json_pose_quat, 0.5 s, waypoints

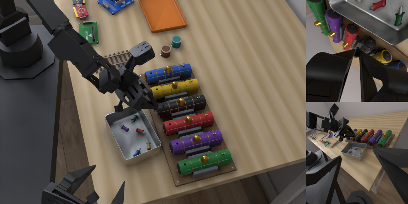R 334 -54 166, 49 79 -36, 83 -55 -6, 66. L 453 170 89, 71 -6 -70, -31 87 -39, 10. Camera 373 -317 836, 9 55 -83, 100 -9 5
{"right": {"position": [0.334, -0.054, 0.166], "rotation": [0.291, -0.734, -0.376, -0.485], "gripper": 0.066}, "left": {"position": [0.453, 0.170, 0.089], "rotation": [0.367, -0.223, 0.894, -0.125], "gripper": 0.010}}

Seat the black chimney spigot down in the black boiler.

{"right": {"position": [0.333, -0.054, 0.166], "rotation": [0.290, -0.734, -0.375, -0.486]}, "left": {"position": [0.474, 0.186, 0.092], "rotation": [0.476, -0.104, 0.873, 0.002], "gripper": 0.005}}
